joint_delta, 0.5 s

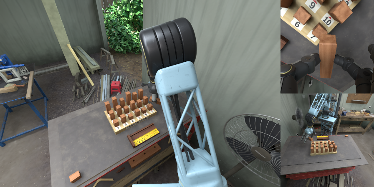R joints -30 32 -28 103 8 44 19, 728 67 165, 9 -14 -99, 95 -30 13, 25, tips 0 -26 175, 30 97 176, 0 22 177, -30 100 175. Torso joints 493. Base. Camera 24 201 823, 76 -1 -65, -2 -100 0

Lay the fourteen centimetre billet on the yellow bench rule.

R409460400597693565966485t500529488i500500500m500458478r500499500 B500500500
